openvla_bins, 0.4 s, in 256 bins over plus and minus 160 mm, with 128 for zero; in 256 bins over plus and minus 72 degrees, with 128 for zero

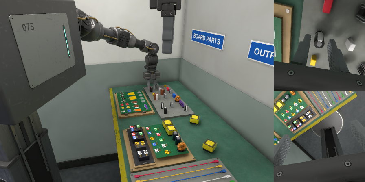R 77 -118 431, 3 91 42, -20 41 -89, 110. L 108 -28 1303, 3 91 42, 98 -10 16, 31. Base. Camera 564, -3 -91 -42

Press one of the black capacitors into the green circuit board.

128 128 128 128 128 128 255 128 135 131 128 128 128 72 128 128 128
